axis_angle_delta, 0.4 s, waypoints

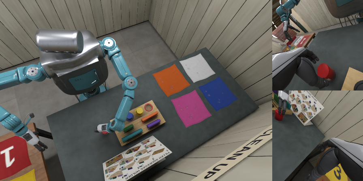R 399 -406 975, 0 0 -100, 99 17 1, 96, tips 15 -12 123, 21 106 124, 4 106 125. L 505 -29 888, 0 -1 -100, 42 91 -1, 69, tips 15 -5 124, 21 -89 125, 4 -89 125. Base. Camera 761 25 2016, -34 24 -91, 48 88 6

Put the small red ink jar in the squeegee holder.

right thumb: 0.0 0.1 0.1; index: 0.0 0.0 0.0; middle: 0.0 0.0 0.0
left position: 0.0 0.0 -4.2; rotation: 0.77 -0.64 -0.04 0.5; gripper: 7.0; thumb: 0.0 0.0 0.0; index: 0.0 0.0 0.0; middle: 0.0 0.0 0.0
base: 0.0 0.0 0.0
